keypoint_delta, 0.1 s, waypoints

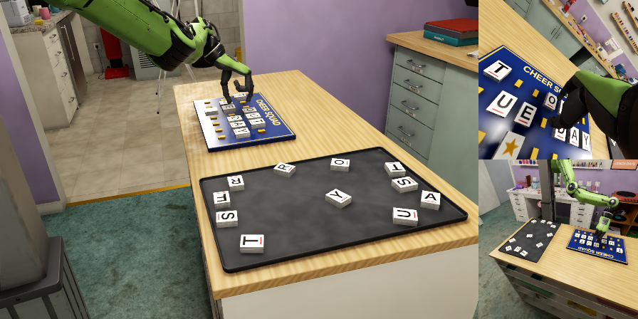R -27 395 1106, 0 99 -14, 100 1 9, 27, tips 15 18 124, 15 75 125, 7 43 74, -10 40 66. Base. Camera 1344, -3 48 88, 100 7 0

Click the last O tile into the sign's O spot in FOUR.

R501501500495500501504500502t500500500i500500500m500500500r500500500 B500500501
